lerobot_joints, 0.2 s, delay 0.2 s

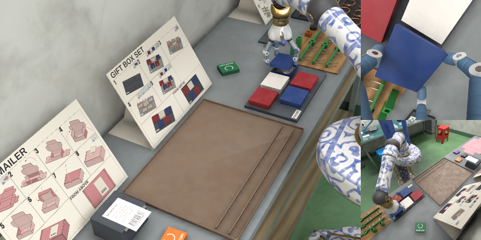R joints 33 69 -21 47 21 70 -48, 531 -402 71, -4 5 -100, 100 -1 -4, 90, tips 0 -67 146, 38 25 147, -39 25 146. Torso joints 531. Base. Camera -44 1222 1172, 42 -65 -63, -86 -50 -6
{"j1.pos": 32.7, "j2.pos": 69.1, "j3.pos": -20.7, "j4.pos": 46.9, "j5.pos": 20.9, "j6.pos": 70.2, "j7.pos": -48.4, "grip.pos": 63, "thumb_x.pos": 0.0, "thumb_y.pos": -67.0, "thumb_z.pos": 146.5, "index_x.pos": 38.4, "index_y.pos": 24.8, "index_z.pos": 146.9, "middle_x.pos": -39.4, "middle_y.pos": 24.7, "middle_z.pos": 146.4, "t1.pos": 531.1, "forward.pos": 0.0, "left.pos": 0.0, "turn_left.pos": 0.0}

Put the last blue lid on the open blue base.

{"j1.pos": 34.2, "j2.pos": 71.8, "j3.pos": -20.7, "j4.pos": 42.4, "j5.pos": 20.7, "j6.pos": 71.6, "j7.pos": -48.3, "grip.pos": 53, "thumb_x.pos": 0.0, "thumb_y.pos": -60.1, "thumb_z.pos": 147.4, "index_x.pos": 36.1, "index_y.pos": 20.6, "index_z.pos": 146.5, "middle_x.pos": -38.5, "middle_y.pos": 21.8, "middle_z.pos": 146.2, "t1.pos": 531.1, "forward.pos": 0.0, "left.pos": -0.2, "turn_left.pos": 0.0}
